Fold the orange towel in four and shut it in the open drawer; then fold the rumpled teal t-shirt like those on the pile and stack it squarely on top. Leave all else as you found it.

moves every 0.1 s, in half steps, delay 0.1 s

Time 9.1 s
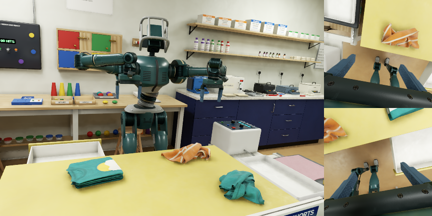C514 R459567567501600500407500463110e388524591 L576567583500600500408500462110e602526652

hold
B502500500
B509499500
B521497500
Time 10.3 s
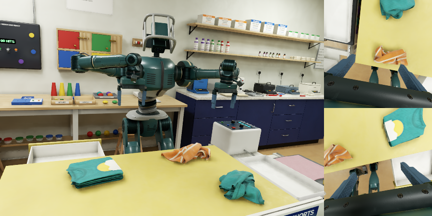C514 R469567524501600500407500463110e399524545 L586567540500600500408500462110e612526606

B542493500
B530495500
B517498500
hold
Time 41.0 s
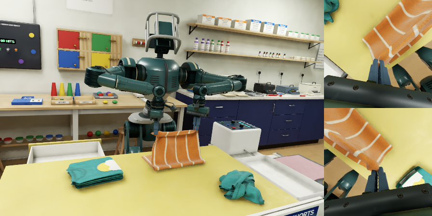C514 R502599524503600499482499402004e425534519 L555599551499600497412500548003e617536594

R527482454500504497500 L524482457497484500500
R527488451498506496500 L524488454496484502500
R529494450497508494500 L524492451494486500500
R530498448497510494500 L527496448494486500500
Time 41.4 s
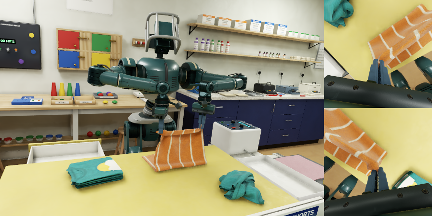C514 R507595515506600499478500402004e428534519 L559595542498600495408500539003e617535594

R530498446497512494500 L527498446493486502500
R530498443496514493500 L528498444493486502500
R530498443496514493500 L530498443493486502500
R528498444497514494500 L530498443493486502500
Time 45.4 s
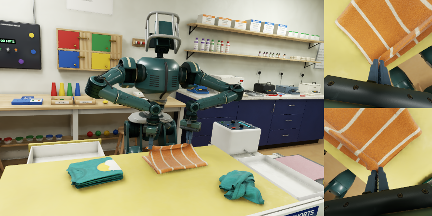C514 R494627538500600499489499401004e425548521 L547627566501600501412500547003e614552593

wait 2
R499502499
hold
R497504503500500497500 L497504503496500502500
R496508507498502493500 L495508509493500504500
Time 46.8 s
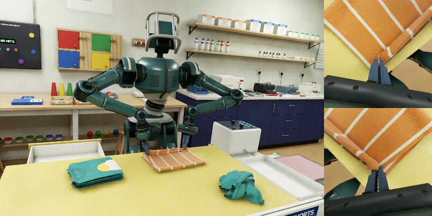C514 R491638544529596496486500401004e407556530 L543637573486595473412500547003e620562609

R500508500 L500510500
hold
hold
R497502503 L500500503
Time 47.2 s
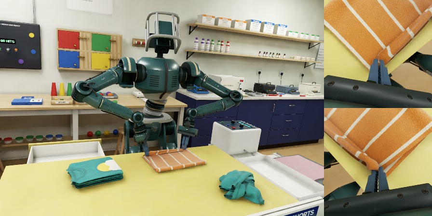C514 R491639544534594495486500401004e406556531 L543639574484594470412500547003e620563610

R496498507500500500526 L500496508500500500528
R492496512501500501500 L500496514
R489494514502500504530 L502494518501502499526
R487486510502500510500 L502486518507502496500
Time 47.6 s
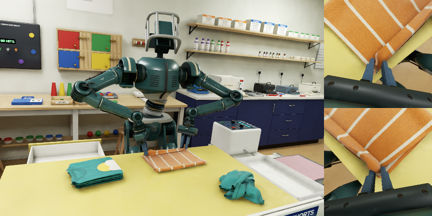C514 R490638546533594496486500401024e405556532 L543638576484594471412500547028e620563612

R485478505502500516516 L505476515514500491513
R487472502503498517500 L506470511517500491500
R490470499503498517500 L509470508515500493500
R491470497502500513500 L507470507511500494500
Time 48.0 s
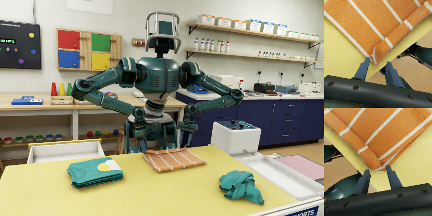C514 R487632547521598497486500401040e407552529 L544632579490598481412500547041e620559608

R493470496500502508500 L507472504507500496500
R491472495502502507500 L509472503506500497500
R494472494502500507504 L510472501506500497503
R496474493502500507500 L511474500506500497500
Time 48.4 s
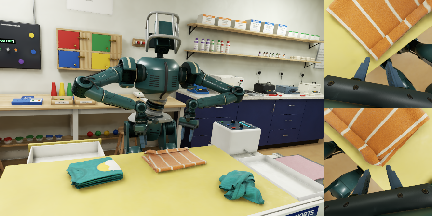C514 R485626546515599498485500401044e407549528 L546626580492599486412500548043e621555606

R494474492502502507500 L511474497506500497500
R496474490500502506500 L513472495506500497500
R496474490500502506500 L513472495506500497500
R498472487502500507500 L514472494507500496500
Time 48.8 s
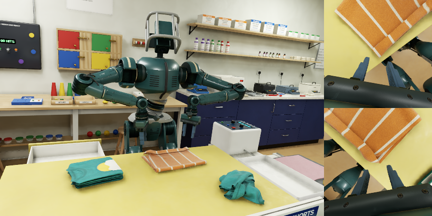C514 R484620544511599498484500401044e408545528 L549620579495599490412500548044e622550606

R497474486502500507503 L515474493507500496504
R498474484502502507500 L515474490506500497500
R500474483502502507504e510478493 L515474490506500497500
R501474482500500506500 L517476488506500497500
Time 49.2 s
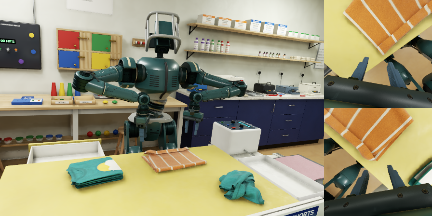C514 R484615541506600499483501401048e409543527 L552615577497600494412500548048e623546606

R501476482500500506500 L518476484506500497500
R501476482502502507500 L518476484506500497500
R501478482502502507500 L518476484506500497500
R503484486 L514482488
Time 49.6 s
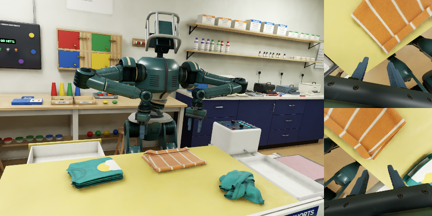C514 R484609537501600500482501402048e411538525 L556609574499600499412500548048e623541606

R501490490500500503500 L510490493503500497500
R501496496
L500498497500500500500
R500500500
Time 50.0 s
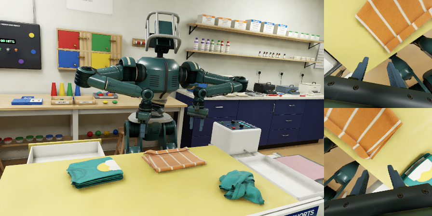C514 R485608535500600500482500402048e412537525 L557607573500600500412500548048e623540606

L500500500
hold
hold
R507500498500504500503 L497500492500494500504
R517502494500512500506 L493502482500488500507
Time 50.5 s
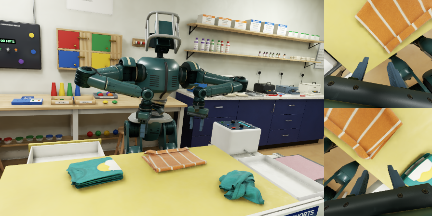C514 R485608535500600500482500402049e412537525 L557607573500600500412500547048e623540606

R531504488500520500500 L487504468500480500500
R539508485500528500503 L483508457500472500503
R543512483500534500500 L482512452500468500500
R545516482499534499503 L483516454500468500503
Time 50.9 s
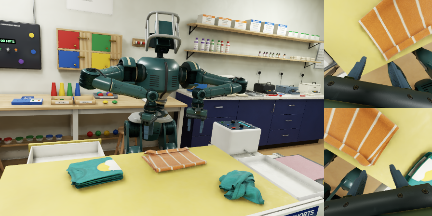C514 R492609533500600501465500406057e418538522 L554609565500600500405500531058e620541600

R543520483499534499500 L485520455499466501500e477510467
R539522482500536500504 L486522456499466501503
R536524482500536500500 L489526459500466500500
R532528484499534499500e534512494 L492528465500466500500
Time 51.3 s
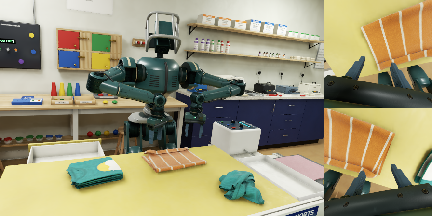C514 R502614529500600500439500421064e429543519 L551614554500600500400500503064e614545591

R528532485499532499500 L496532469499466501500
R525536482500530500500 L498536470499466501500
R524546484500528500500 L499546472500466500500
R521556484500528500500 L499556475500466500503
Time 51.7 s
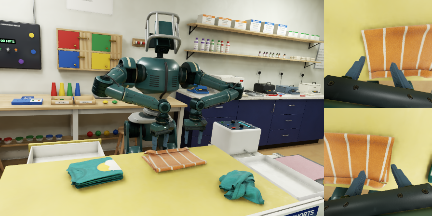C514 R508622525500600500422500437064e435547518 L550622547500600500403500477064e611550588

R517564485500526500500 L501564476499466501500
R515564487499522499500 L502566480500468500500
R510552490499518499500 L501552487500476500500
R506534494500512500500 L501532493499486499500
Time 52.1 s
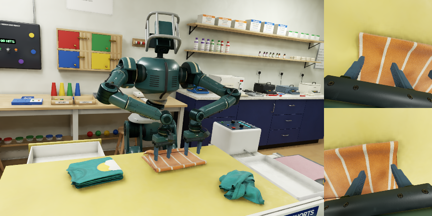C514 R511635522500600500413500451064e440555519 L550636543500600501411500455067e607558587

R503514497 L503514497
R501504499 L501504499
L500500500
hold
hold
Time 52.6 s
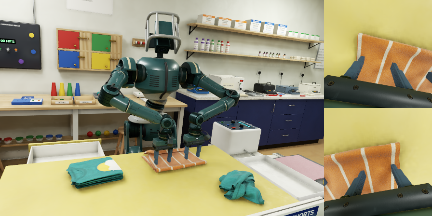C514 R511637522500600500412500453064e441556520 L551637543500600500412500453067e607559587

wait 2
L500500500
R500502500 L500502500
hold
R500502500 L500502500
R500502500 L500502500
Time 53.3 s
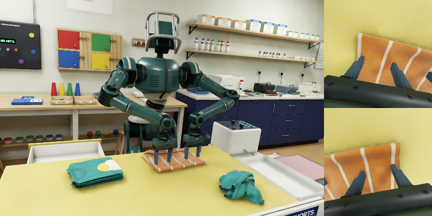C514 R511638522500600500412500453064e441556520 L551638543500600500412500453067e607559587

L500504500
R500502500
R503502497 L501502496
R505504489 L505502489
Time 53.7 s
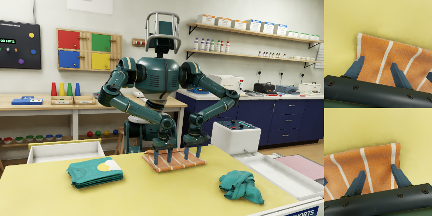C514 R511638522500600500412500453064e441556520 L551638543501600500412501453067e607559587

R508502483 L508502483
R509502481 L509502481
R510502484 L508502483
R508502483 L508502483
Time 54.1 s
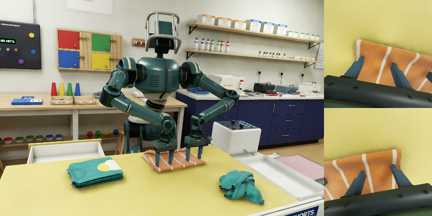C514 R513639518500600500412500453064e443556520 L553639539501600500412501453067e606559586

R509502481 L509502481
R509502481 L509502481
R509502481 L511502483
R509502481 L511502483500500500497
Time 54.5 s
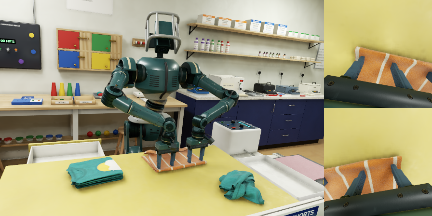C514 R515639514500600500412500453064e445557520 L555639535500600500412500453067e605559585

R511502483 L508502483500500500496
R510502484 L508502483
R507502487 L507502487500500500503
L504500493
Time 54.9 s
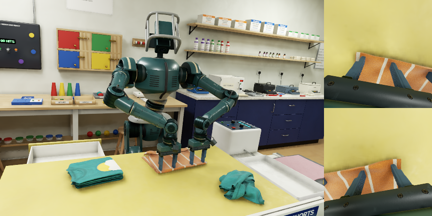C514 R517639510500600500412500453064e447557520 L557640531500600500412500453063e604559584

hold
hold
hold
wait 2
R499496504 L497496506
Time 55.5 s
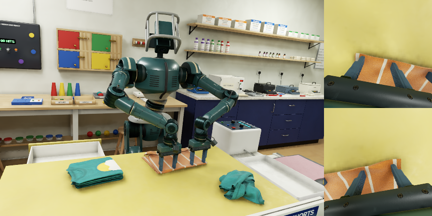C514 R517640510500600500412500453064e448557520 L557640531500600500412500453066e604559584

R495492511 L493492513
R486490523 L489490523499500501500
R482490533 L482488533
R478494540 L477492539
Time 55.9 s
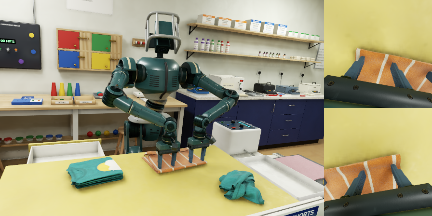C514 R515638515500600500412500453064e444556519 L554638536500600500412499453066e606558586

R477498542 L477500542
R480506539 L478506540
R484510531 L482510533
R491514521500500500500 L489514520
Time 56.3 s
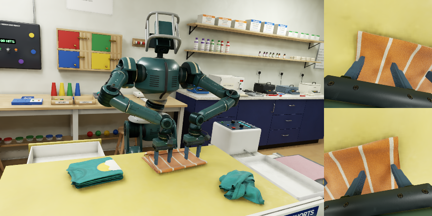C514 R510638523500600500412500453064e440556520 L550638544500600499412500453066e607560587

R496514510 L496516510
R500510503 L499510504
R500504500
hold
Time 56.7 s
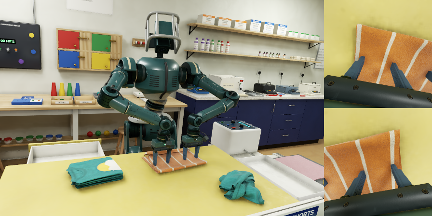C514 R510640524500600500412500453064e440558520 L549640546500600500412500453066e607561588

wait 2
L500502500
hold
L500502500
L500502500
R500502500 L500504500
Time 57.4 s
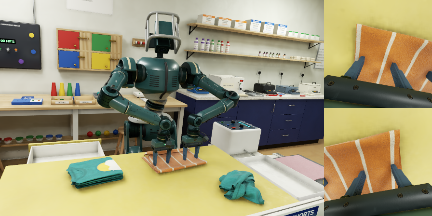C514 R510640524500600500412500453064e440558520 L549641546500600500412500453066e607561588

hold
hold
L500502500
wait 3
R500502500 L501502499
R503502494 L504502493
R507502487 L507502487
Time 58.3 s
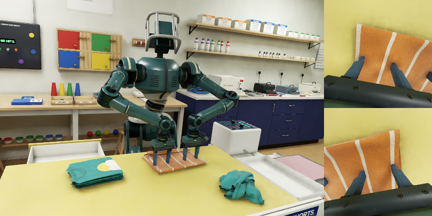C514 R510640524500600500412500453064e440558520 L549641545500600500411500453066e606561588

R509502481 L509502481
R511502480 L509502481
R509502481 L509502481
R509502481 L509502481
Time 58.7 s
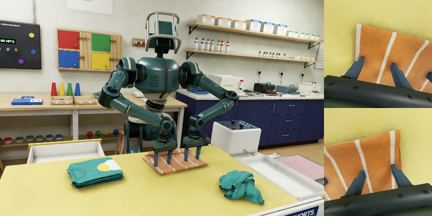C514 R512640521500600500412500453064e442558520 L551641542500600500412500453066e606561587

R509502481 L509502481
R509502481 L509502481
R511502480 L509502481
R511502480 L509502481
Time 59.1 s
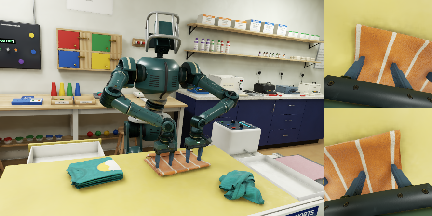C514 R513640518500600500412500453064e444558520 L553641539500600500411500453066e605560586

R509502481 L509502481
R508500483 L509502481
R507502487 L507502487
R504502493
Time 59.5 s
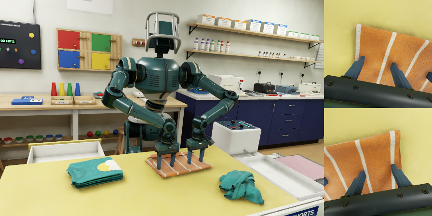C514 R515640514500600500412500453064e446558520 L555641535500600500412500453066e605560585

hold
hold
R500498500 L499498501
R497494503497500500500 L497494506
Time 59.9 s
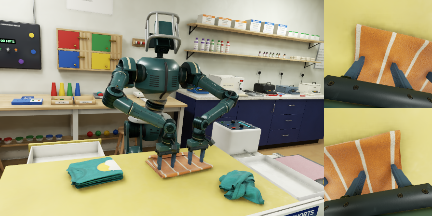C514 R515640514500600500412500453064e445558520 L555641535500600500412500453066e605560585

R493494510 L493494513
R488496519500500500500 L489496520
R484498529 L485498530
R481500537 L481500537
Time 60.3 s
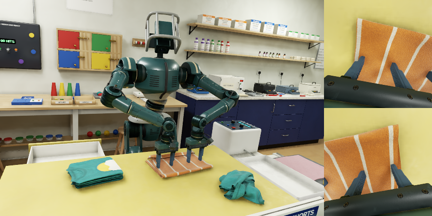C514 R513639518500600499412500453064e443557520 L552640539500600500412500453066e606560586

R480500541 L478502540
R477500542 L478502540
R480502541 L478500540
R481502540 L480500539
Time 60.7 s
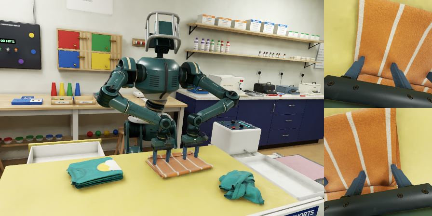C514 R508639527500600499412500453064e438557520 L548640548500600500412500453066e607561588

R481500537 L480500536
R478500537 L480500536
R478500537 L480502539
R481500537 L480502539
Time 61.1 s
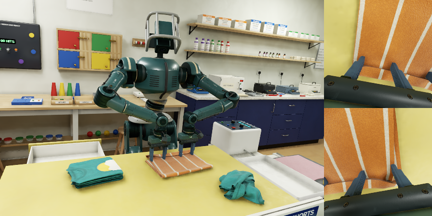C514 R504639534500600499412500453064e436558521 L544640555500600500412500453066e607562589

R482500539 L481500537
R480500539 L480500539
R478500540 L478500540
R481498540 L480498539
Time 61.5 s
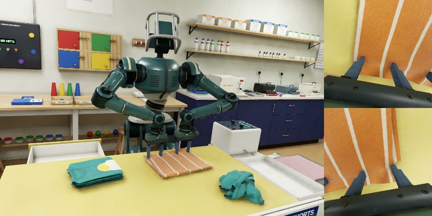C514 R500639544500600499412500453064e432559522 L539640565500600500412500453066e607565590

R484494531500498500500 L485494533500502500500
R486488520500494500500 L492488523500506500500
R487476510500490500500 L502474516501510499500
R487466505500488500500 L507460513501512499500
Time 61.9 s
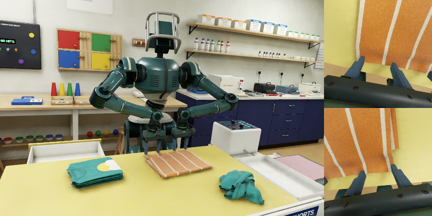C514 R496637549500600499414500450064e430558522 L537637571500600500410500457066e607564590

R486460500500488500500 L510454510500512500500
R487458499501486501500 L512456508500512500500
R489460497501486501500 L513460507500514500500
R489462495500486500500 L513460504500516500500
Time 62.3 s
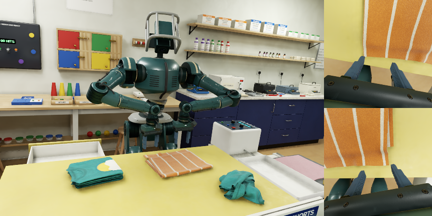C514 R493628549500600500419500441064e426552521 L539627573500600500406500466066e611558591

R489462495500486500500 L513460504500514500500
R487462493500484500500 L513462504500514500500
R487462493500484500500 L514462505501516499500
R487460493500486500500 L514462505501516499500
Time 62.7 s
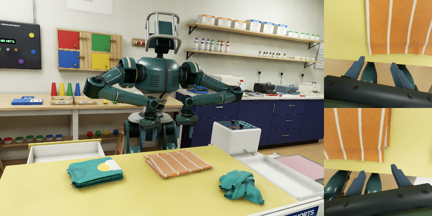C514 R491619547500600499427500432064e422547521 L542619573500600500403500477066e614552593

R487462490500486500500e486468503 L514462505500514500500
R487466490500486500500 L513466507500512500500
R491474492500490500500 L510474504500510500500
R494484494501494501500 L506484503
